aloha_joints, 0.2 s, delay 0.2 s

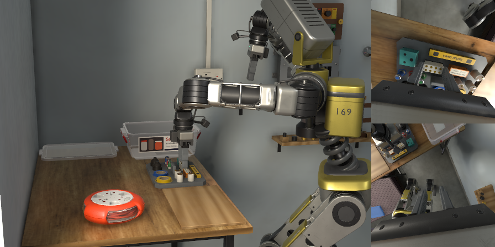R joints 127 57 -77 131 127 -103 66, 269 -181 323, 16 5 -99, 26 -96 -1, 30. L joints 94 17 -109 87 -85 73 -82, 458 39 42, 0 0 -100, -48 88 0, 45. Torso joints 316. Base. Camera -58 1747 594, 28 -93 -23, -96 -29 1
[1.642, 0.288, -1.897, 1.516, -1.486, 1.274, -1.434, 0.41, 2.214, 0.987, -1.347, 2.279, 2.208, -1.795, 1.151, 0.27, 0.316, 0.000, 0.000, 0.000]

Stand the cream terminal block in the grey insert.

[1.626, 0.284, -1.905, 1.509, -1.499, 1.259, -1.434, 0.39, 2.215, 0.987, -1.347, 2.279, 2.208, -1.795, 1.151, 0.27, 0.316, 0.000, 0.000, 0.000]
